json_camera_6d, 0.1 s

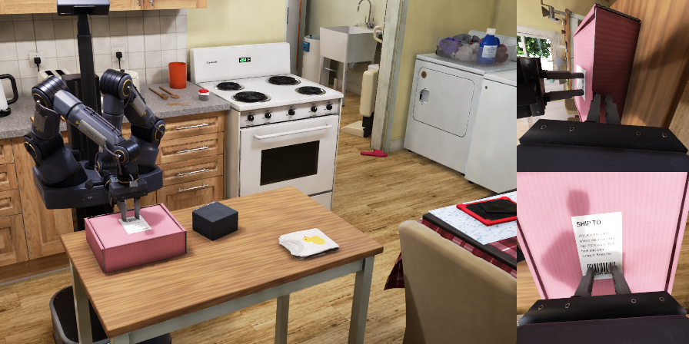R -422 145 1822, -3 93 38, -88 16 -46, 33. L -460 139 1905, 43 70 -57, -23 69 68, 8. Base. Camera 943, 3 -92 -38
{"right": {"position": [-0.422, 0.145, 1.822], "rotation": [0.483, 0.343, -0.806, -0.875, 0.160, -0.457], "gripper": 0.033}, "left": {"position": [-0.460, 0.139, 1.905], "rotation": [-0.874, 0.158, -0.460, -0.234, 0.692, 0.683], "gripper": 0.008}, "base": [0.000, 0.000, 0.000]}

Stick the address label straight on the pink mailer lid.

{"right": {"position": [-0.423, 0.148, 1.825], "rotation": [0.483, 0.351, -0.802, -0.875, 0.159, -0.458], "gripper": 0.033}, "left": {"position": [-0.459, 0.139, 1.904], "rotation": [-0.874, 0.157, -0.459, -0.233, 0.693, 0.682], "gripper": 0.009}, "base": [0.000, 0.000, 0.000]}
